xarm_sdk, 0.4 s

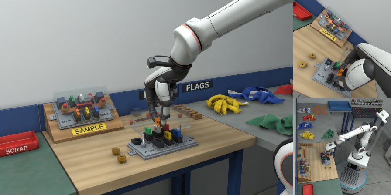R 385 -330 113, 0 -2 -100, 58 -81 2, 10, tips 21 45 176, 22 89 178, 10 63 89, -15 60 80, -31 60 72. Base. Camera 310 536 415, 12 -96 -26, -99 -12 -2
arm.set_servo_cartesian([385.3, -330.5, 113.0, 179.1, 0.4, 35.6])
arm.set_gripper_position(64)
arm.move_thumb(21.5, 44.6, 176.3)
arm.move_index(21.9, 89.5, 177.6)
arm.move_middle(9.6, 62.9, 89.0)
arm.move_ring(-14.5, 60.1, 79.8)
arm.move_little(-31.1, 59.6, 72.2)
base.move(0.0, 0.0, 0.0)

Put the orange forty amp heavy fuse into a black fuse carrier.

arm.set_servo_cartesian([386.5, -325.9, 83.1, 179.8, -0.3, 36.4])
arm.set_gripper_position(0)
arm.move_thumb(22.6, 58.5, 172.5)
arm.move_index(23.8, 76.3, 173.8)
arm.move_middle(9.6, 62.9, 88.9)
arm.move_ring(-14.8, 60.5, 79.6)
arm.move_little(-30.4, 59.5, 72.0)
base.move(0.0, -0.1, 0.0)
